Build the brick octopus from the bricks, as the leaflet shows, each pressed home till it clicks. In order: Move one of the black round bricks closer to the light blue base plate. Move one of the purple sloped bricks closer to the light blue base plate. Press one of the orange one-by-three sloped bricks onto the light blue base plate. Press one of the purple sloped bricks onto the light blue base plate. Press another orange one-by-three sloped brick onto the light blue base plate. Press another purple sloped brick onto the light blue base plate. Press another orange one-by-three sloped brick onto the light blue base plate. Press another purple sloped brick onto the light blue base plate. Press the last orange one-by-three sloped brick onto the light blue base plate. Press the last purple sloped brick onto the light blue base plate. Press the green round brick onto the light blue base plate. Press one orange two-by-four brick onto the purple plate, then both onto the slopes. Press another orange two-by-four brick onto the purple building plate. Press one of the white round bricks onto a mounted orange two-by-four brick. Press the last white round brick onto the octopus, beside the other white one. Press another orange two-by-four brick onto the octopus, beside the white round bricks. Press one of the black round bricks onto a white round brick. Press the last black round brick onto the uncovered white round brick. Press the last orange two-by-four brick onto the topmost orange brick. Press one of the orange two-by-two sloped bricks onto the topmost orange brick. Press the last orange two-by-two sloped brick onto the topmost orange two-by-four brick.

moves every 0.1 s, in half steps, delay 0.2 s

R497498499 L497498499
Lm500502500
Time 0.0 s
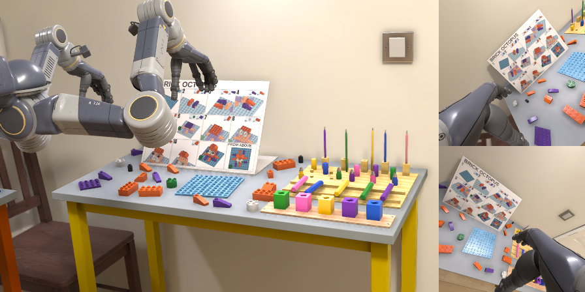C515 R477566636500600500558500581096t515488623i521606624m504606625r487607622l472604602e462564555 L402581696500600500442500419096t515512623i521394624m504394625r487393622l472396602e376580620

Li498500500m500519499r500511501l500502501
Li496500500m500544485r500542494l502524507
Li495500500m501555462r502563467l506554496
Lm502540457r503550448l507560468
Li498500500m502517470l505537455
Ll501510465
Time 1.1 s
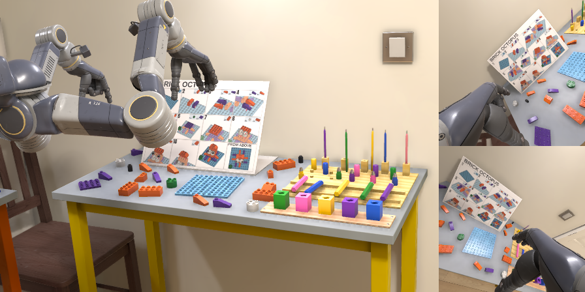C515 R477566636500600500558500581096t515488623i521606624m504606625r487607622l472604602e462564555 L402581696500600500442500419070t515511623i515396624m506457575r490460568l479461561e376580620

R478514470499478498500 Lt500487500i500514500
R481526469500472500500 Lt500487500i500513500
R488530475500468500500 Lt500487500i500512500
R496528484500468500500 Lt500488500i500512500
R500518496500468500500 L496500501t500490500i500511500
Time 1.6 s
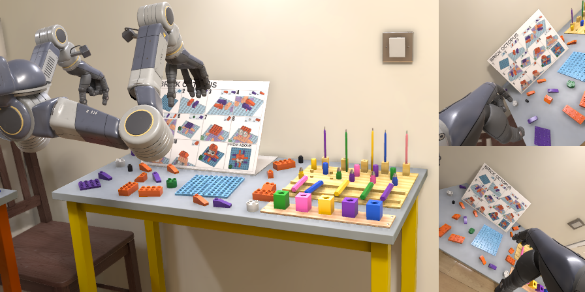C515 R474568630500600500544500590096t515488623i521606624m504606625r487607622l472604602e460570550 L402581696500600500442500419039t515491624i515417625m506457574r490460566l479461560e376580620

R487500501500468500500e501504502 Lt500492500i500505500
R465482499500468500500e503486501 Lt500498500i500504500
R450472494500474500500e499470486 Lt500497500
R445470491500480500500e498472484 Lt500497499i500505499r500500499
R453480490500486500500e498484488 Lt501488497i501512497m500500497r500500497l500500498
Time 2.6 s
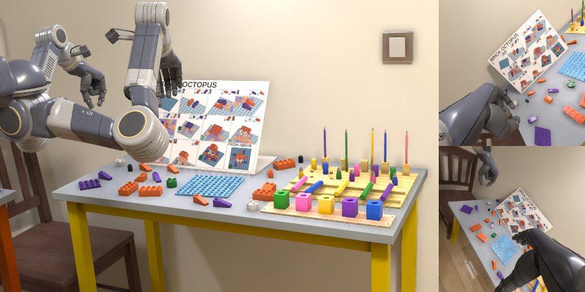C515 R460567626501600500502500600096t515488623i521606624m504606625r487607622l472604602e458569545 L402581696500600500442500419006t516469623i516439624m506457572r490460564l479461558e376580620

Lt500502500
hold
hold
R496496500 L495498498
hold
R496498500 L496498500
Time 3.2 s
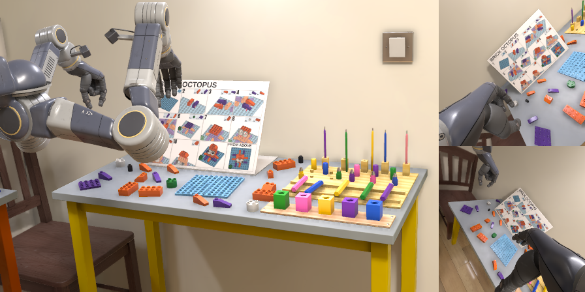C515 R460567626500600500502500600096t515488623i521606624m504606625r487607622l472604602e458569545 L402581696500600500442500419015t515475624i515432625m506457574r490460566l479461560e376580620

hold
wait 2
B504496498
B511489494
B519482490
B526475487
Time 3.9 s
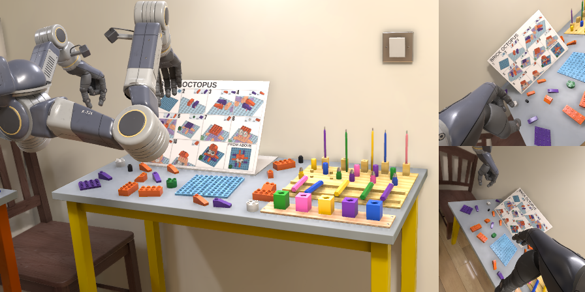C515 R461566626501600500502500600096t515488623i521606624m504606625r487607622l472604602e459569545 L402581696500600500441500419015t515475624i515432625m506457574r490460566l479461560e376580620

R504502500 B532469484
B536464481
B540461478
B544457476
B546455475
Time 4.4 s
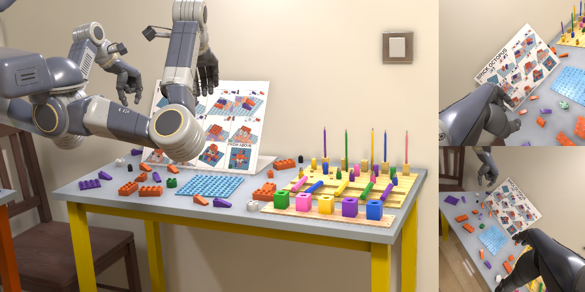C515 R483567623500600500507500600096t515488623i521606624m504606625r487607622l472604602e477569542 L429581696500600500437500422015t515475624i515432625m506457574r490460566l479461560e399580621

B547453475
B547454475
B546455476
B543457477
B540460479
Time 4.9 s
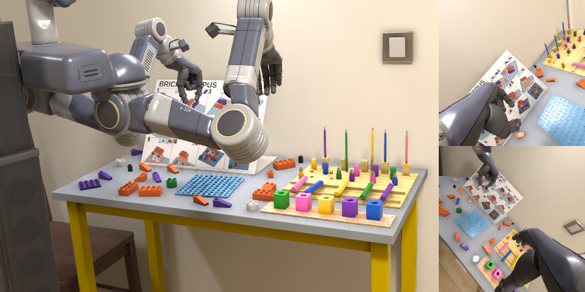C515 R525567613500600500518500598096t515488623i521606624m504606625r487607622l472604602e507569534 L478581691500600500429500429015t515475624i515432625m506457574r490460566l479461560e437580620

B535465481
B530471483
B525477487
B518483491
B511489494
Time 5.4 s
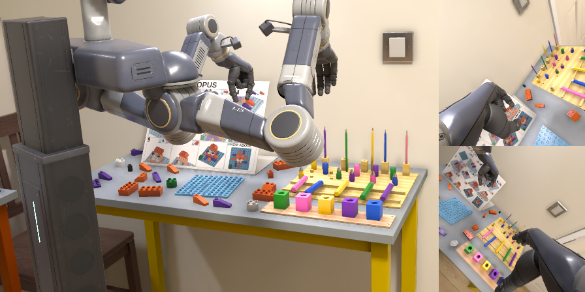C515 R554567602500600500525500597096t515488623i521606624m504606625r487607622l472604602e531569525 L513581684499600500424500435015t515475624i515432625m506457574r490460566l479461560e468580617

hold
R493496498500500500500
hold
hold
hold
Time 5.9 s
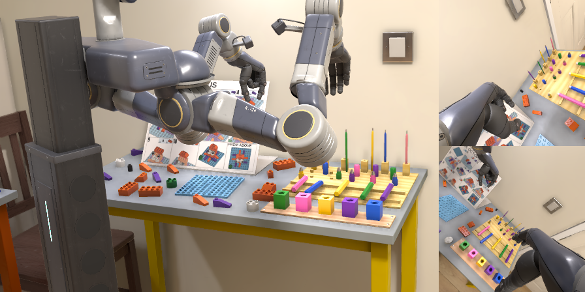C515 R558566600500600500527500596096t515488623i521606624m504606625r487607622l472604602e537568522 L519581683500600500423500436015t515475624i515432625m506457574r490460566l479461560e476580615

hold
R498500501
hold
hold
hold
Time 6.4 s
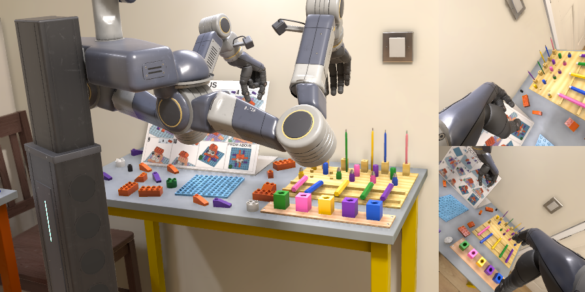C515 R559567601500600500527500596096t515488623i521606624m504606625r487607622l472604602e537569523 L520581683500600500423500436015t515475624i515432625m506457574r490460566l479461560e476580615

L504492505499494498500
L513488512497488497500
L522502519496480495500
L530522523496472495500
L535538525495466493500
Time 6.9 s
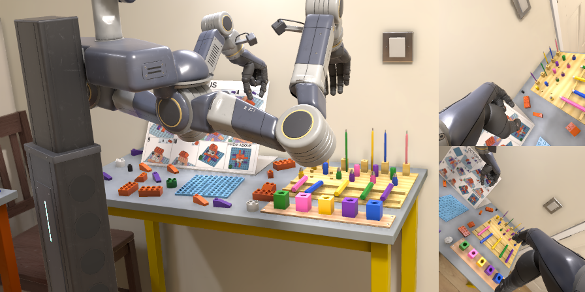C515 R559567601500600500527500596096t515488623i521606624m504606625r487607622l472604602e537569523 L522580684501600498428500431015t515475624i515432625m506457574r490460566l479461560e477579616

L538544526495464491500
L540548525495464491500
L540548521496464491500
L540550519496464491500
L539550517496464491500e500512511
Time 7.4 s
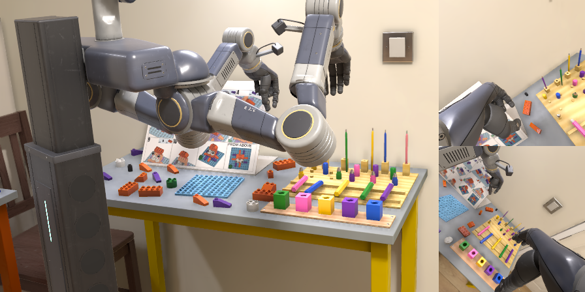C515 R559567601500600500527500596096t515488623i521606624m504606625r487607622l472604602e537569523 L533591691509599495454500411015t515475624i515432625m506457574r490460566l479461560e477584620

L538546515498464490500
L538544515498464490500
L535544519498464490500
L533542519500464489500
L528540523500462489500
